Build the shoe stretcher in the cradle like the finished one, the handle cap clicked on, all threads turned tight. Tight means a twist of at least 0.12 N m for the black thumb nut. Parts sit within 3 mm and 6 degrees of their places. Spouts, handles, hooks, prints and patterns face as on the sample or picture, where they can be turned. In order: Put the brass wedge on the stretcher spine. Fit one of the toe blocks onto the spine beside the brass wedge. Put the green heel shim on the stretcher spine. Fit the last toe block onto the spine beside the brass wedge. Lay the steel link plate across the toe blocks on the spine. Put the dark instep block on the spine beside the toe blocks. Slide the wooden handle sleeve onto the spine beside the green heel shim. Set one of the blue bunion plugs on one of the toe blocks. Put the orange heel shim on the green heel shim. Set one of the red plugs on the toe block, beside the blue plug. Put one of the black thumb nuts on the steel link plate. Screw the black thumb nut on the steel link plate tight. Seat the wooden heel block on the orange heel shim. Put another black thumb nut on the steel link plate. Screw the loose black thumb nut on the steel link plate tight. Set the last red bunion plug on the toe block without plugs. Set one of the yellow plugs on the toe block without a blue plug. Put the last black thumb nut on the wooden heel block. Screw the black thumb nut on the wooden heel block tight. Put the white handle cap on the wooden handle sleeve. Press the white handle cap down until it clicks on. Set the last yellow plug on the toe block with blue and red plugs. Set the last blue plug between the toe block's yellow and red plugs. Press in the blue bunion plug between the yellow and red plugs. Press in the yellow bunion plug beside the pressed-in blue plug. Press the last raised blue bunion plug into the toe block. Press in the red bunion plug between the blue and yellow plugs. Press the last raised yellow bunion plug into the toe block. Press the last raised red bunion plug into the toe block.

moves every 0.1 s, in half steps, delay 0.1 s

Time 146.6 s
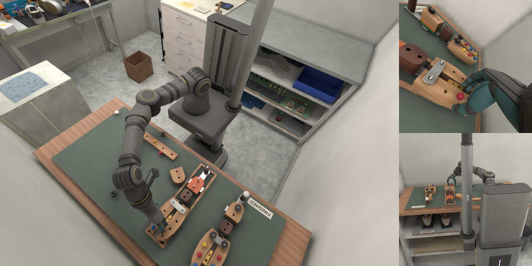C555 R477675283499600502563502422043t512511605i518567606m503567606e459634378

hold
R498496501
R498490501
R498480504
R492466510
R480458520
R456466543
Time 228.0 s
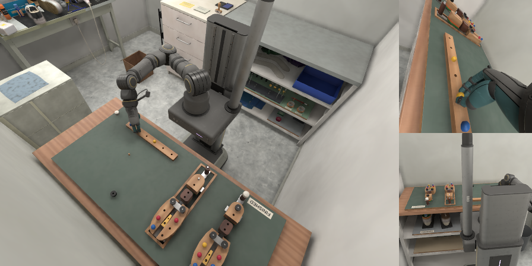C555 R440681380500600500517500401007t513528605i518549606m504547606e467644475

R509438473
R516430451e466464470
R528436422e450458449
R538448397e441452431
R546468377e437448414
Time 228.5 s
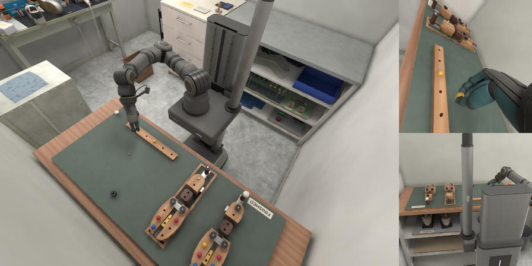C555 R444667371500600501517501401007t513528605i518549606m503546606e461637470

R550484367e439450399
R552496364e446454387
R550500365e456456381
R550502365e467460376
R550500365e478466371
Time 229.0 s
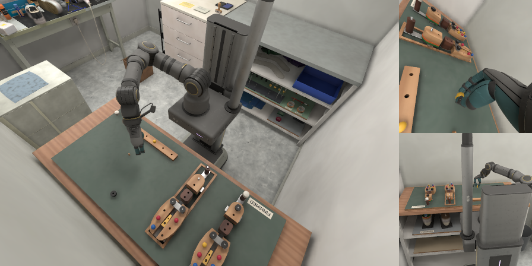C555 R455664341500600501517501401007t513528605i518549606m503546606e448626446

R550500365e489474366
R550500365e501480366
R550502365e511490364
R549502363
R549502363498502501500
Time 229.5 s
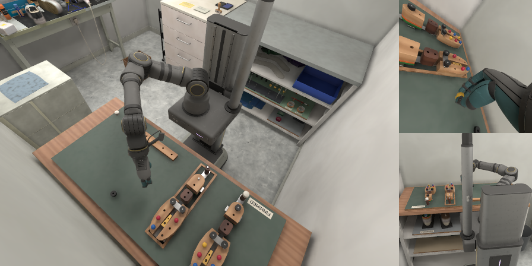C555 R467664310500600501517501401007t513528605i518549606m503546606e446620415

R549502366
R548504368e559520371
R546510372e569530379
R539524388e570538395
R530536411
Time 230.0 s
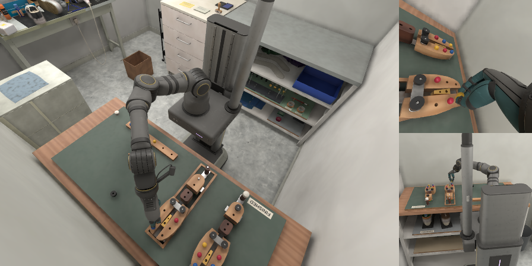C555 R479665278501600501516501401007t513528605i518549606m503546606e461624380

R518538443
R508528468
R501516487
R498506497
hold
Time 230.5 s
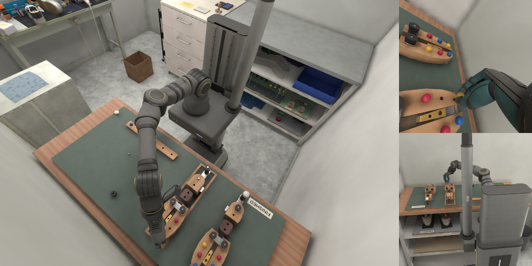C555 R482671270500600501516501401007t513528605i518549606m503546606e467628373

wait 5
R499498503
hold
hold
hold
R497500502499500498500
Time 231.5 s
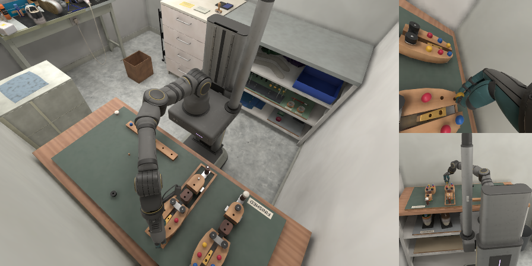C555 R482671270500600500516501401007t513528605i518549606m503546606e467628373

R497502502
R496506501499500496500
R496506501
R498508501
R498508501
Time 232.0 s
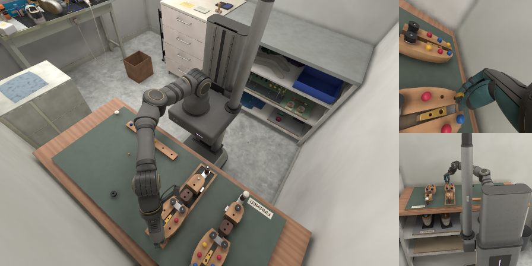C555 R481672270502600500516500401007t513528605i518549606m503546606e466629373

R499510503502500499500
R498508501
R498508501
R498506501
Rt502513496
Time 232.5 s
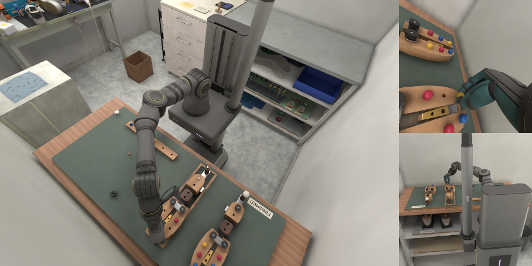C555 R481674270502600501516501401007t513528605i518549606m503546606e466630373

R498502501
hold
hold
hold
Rt501507498i500495498m500498499
Rt499500500i500499500m500499500
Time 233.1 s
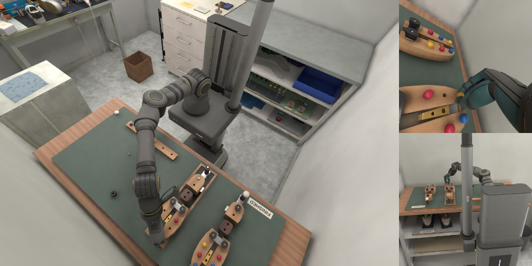C555 R481674270502600501516501401007t513528605i518549606m503546606e466630373

Rt500499500i500501500m500501500
Rt500498500i500502500m500502500
Rt500498500i500502500m500503500
Rt500498500i500503500m500503500
Rt500493500i500508500m500511500
Rt500488499i500513499m500515499
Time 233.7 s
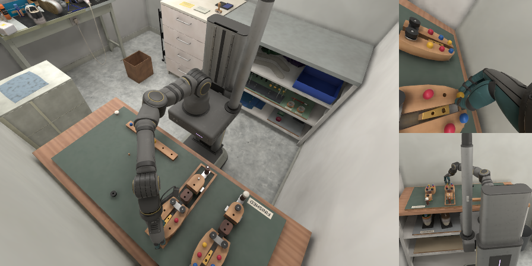C555 R481675270502600501516501401014t513524605i518552606m503550606e466630373

Rt500487499i500514499m500516499
Rt500492500
Ri500504500
hold
hold
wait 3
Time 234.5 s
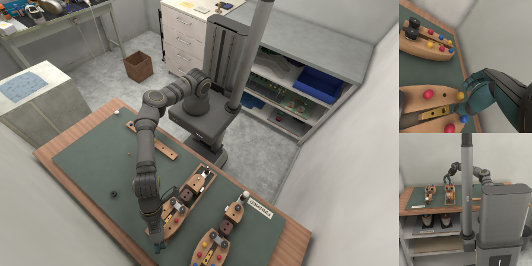C555 R481675270502600501516501401043t513511605i518567605m503567605e466630373

R501494502
R501486502
R494472506
R483460511500502500500
R463460524498506501500
R439472542498510501500e457484544
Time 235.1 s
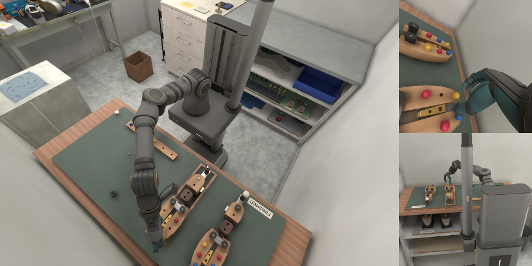C555 R480670271502600501515501401043t513511605i518567605m503567605e466628374

R413488561500512500500e442490564
R393500574500516500500e436494578
R383512584500516500500e439494585
R378524587501518502500e445500588
R379536586501518502500e453508585
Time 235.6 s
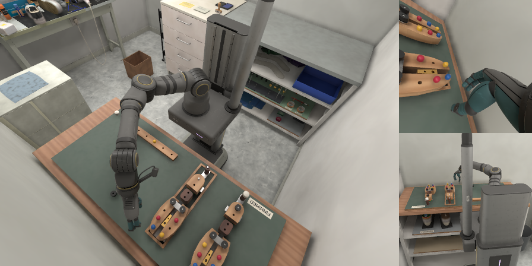C555 R459669286502600500504500400043t513511605i518567605m503567605e454625388

R380544583501518502500e461514583
R390546576501516502500e469518573
R405544567501514502500
R430534550500510500500
R458522530500506500500
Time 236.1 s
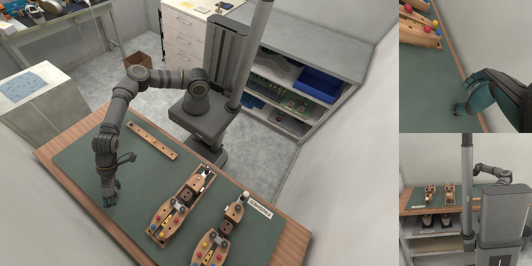C555 R434678303500600500492500400043t513511605i518567605m503567605e445628406

R478510514
R493504504
hold
hold
hold
hold
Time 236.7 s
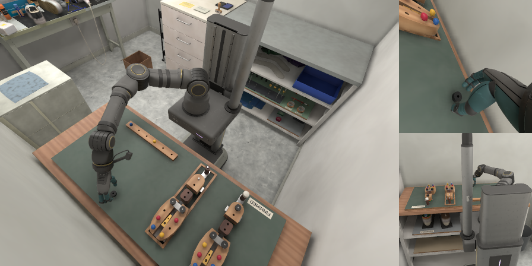C555 R430680306500600500490500401043t513511605i518567605m503567605e444629409

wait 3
R501506497t500507500i500495500m500495500
R501514497
R501520497i500495500
R502518499t499505499i500495500m500496500
R500514500t499505500i500495500m500496501
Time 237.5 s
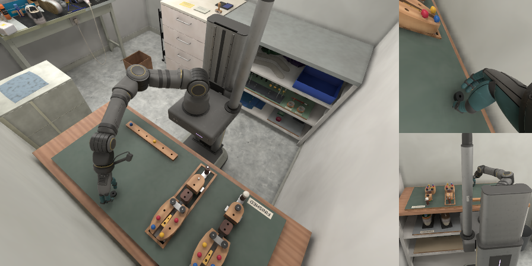C555 R430683306500600500490500401032t513518605i518562605m503563605e444630409

R500508500501500502500i500495500m500496500
Rt500504500i500495500m500495500
Rt500505500i500495500m500494500
Rt500505500i500495500
Ri500494500m500495500
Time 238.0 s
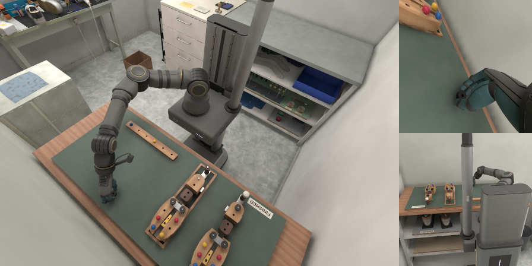C555 R430684305500600500490500401019t512524605i518554606m503555605e444630408

Rt500499500i500500499m500494500
Rt500503499i500497499m500499499
Rt501508498i499496499m501499499
Rt501511497i499495499
R500496500i499494498
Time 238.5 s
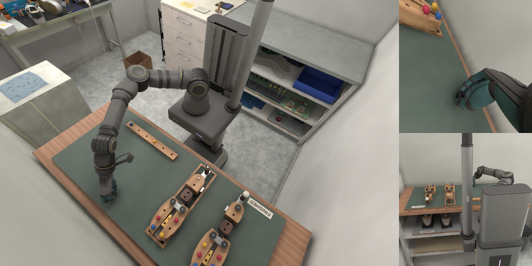C555 R430684306500600500490500401016t513525605i518553606m504553605e444630408

R503490501t501510498i500493498m500497499
R514474503
R529458505e503478512
R559440510e506462517
R585430514t501510497e511448524
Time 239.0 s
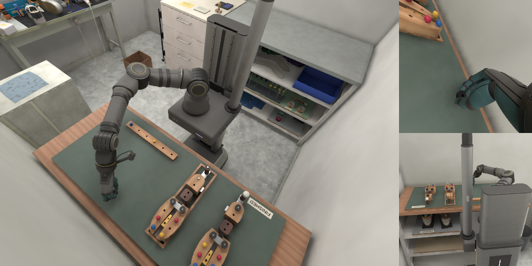C555 R434679306500600500490500401015t513525605i518553606m503553605e445628409

R610430519e517436522
R626440521t501511497i499492498m500496499e522436519
R634460523t501512496i499491497m500496498e524440515
R636476521e525446505
R636488521e527450497
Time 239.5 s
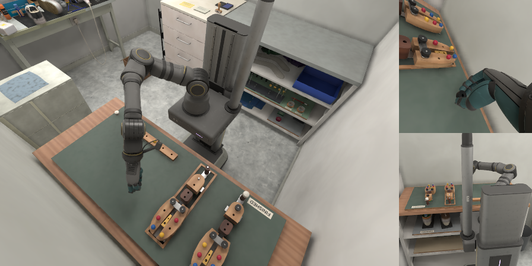C555 R460666310499600500490500401015t513526605i518552606m503553605e448615414

R634496523e530454490
R635500524e533456481
R634502523e536460474
R633502521e539462468
R626504521e540466462
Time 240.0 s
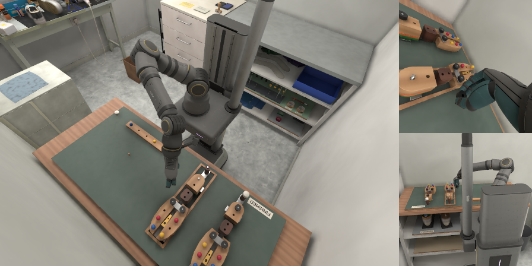C555 R491666315499600500490500401014t513525604i518552605m503553605e456604411

R607502518e536472464
R586502515e531478468
R554502510e522488479
R529500505
hold
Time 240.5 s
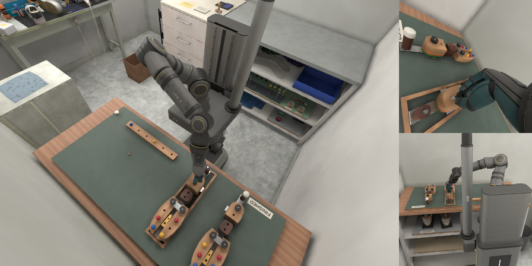C555 R511667319499600500490500401014t513525604i518552605m503553605e464598404

R503498501
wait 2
R498502501
R498506501499500498500
R498508501
R498508501501500497500
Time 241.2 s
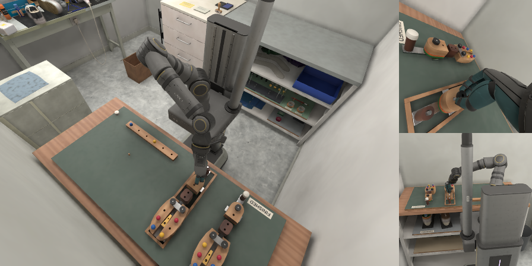C555 R512667319500600500490500401014t513525604i518552605m503553605e464598403

R498510501
R498510501
R498510501
R498510501
R497510499
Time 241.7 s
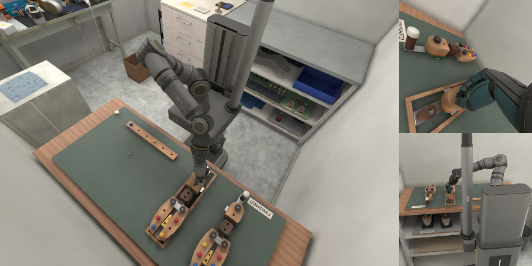C555 R512669319501600501490501401014t513525604i518552605m503553605e464598403

R497510499
Rt500512497
R500504500
hold
hold
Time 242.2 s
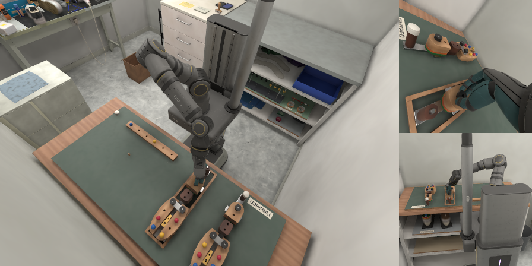C555 R512671319501600500490501401015t512525605i518552605m503553605e464598402

R498500501
Rt501509497i499494498m501497499
Rt500503500i500498500m500499500
Rt500499500i500501500m500501500
Rt500499500i500501500m500501500
Rt500498500i500501500m500502500
Rt500498500i500502500m500502500
Rt500494500i500506500m500506500
Rt501493500i500510499m500508500
Ri500507500m500506500
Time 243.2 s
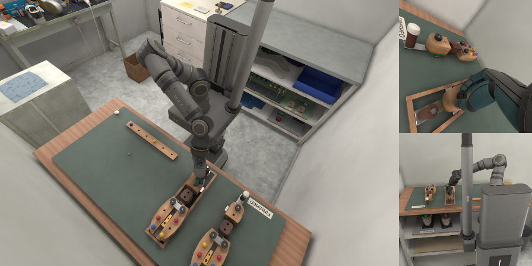C555 R512671319501600501490501401022t512522605i518556606m503557605e464598402

hold
hold
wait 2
R496498493498500501500
R496498486
R507498478
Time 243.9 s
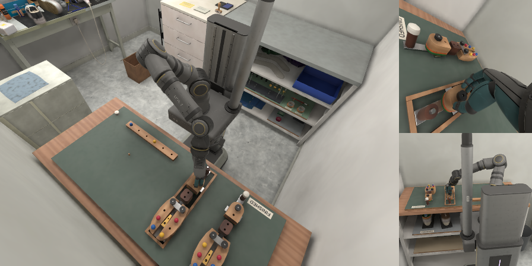C555 R512671319501600500490500401034t512516605i518563606m503563605e464598402

R521498474
R519498466
R505498461
R483498463t500502499e497516478
R468498473t499503499e488516493
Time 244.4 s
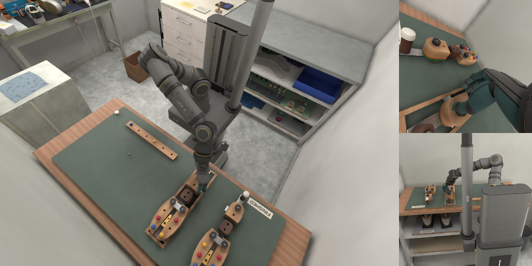C555 R515671312500600500490500401036t513514605i518563606m503563605e467599396

R458500494e483510514
R459500517e481502529
R475502535t498499500
R494502542
R517502537t499497501
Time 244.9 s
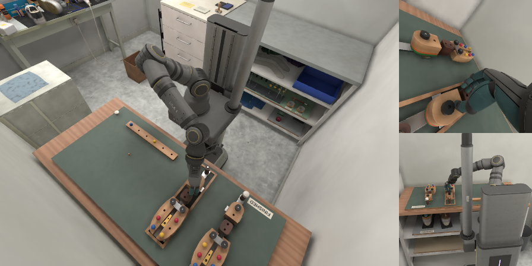C555 R507671312500600500490500401031t512519604i518563606m503563605e463601399

R531500525t500496501
R537500505t502496501
R536500486t504498500
R523500469
R507498460t503502500
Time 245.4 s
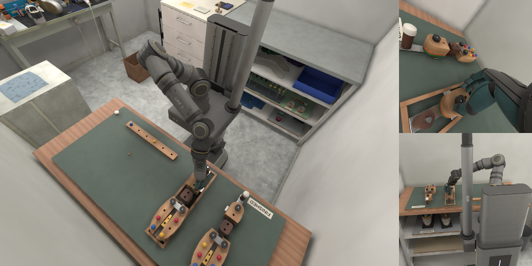C555 R514671315500600500490500401037t512513605i518563606m503563605e466598397

R485498462t502503500
R468498473t501504500
R459500496e481510515
R459500517t497502500e478504529
R472502535t496500500
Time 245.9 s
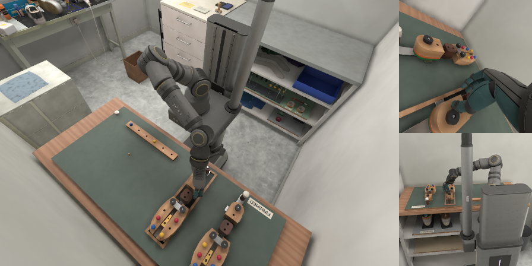C555 R511671309500600500490500401033t516517604i518563606m503563605e465600396

R492502543t496496500
R515502538
R531500525t500495501
R539498505t502496501
R537500488
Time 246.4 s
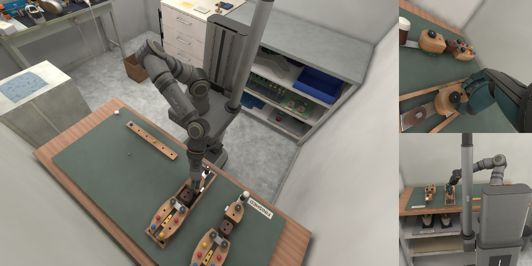C555 R511672317500600500490500401035t510515604i518563606m503563605e465598401

R523500469t503499500
R507500460t503501500
R485498462
R468498473t501503499e488516493
R459498496t499504499e481510515
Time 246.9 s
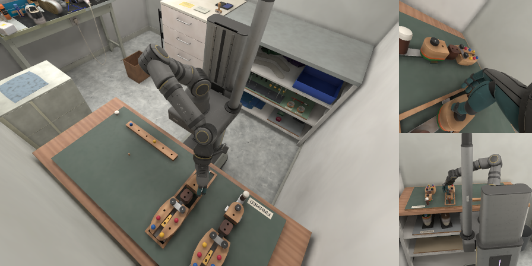C555 R514672311500600500490500401038t515513605i518563606m503563605e467599395

R458500516t496502499e479502530
R472502535t495500500e486492538
R492502543t496496501e494488535
R515502545t498495501e502486525
R530502538t500495501e508486512
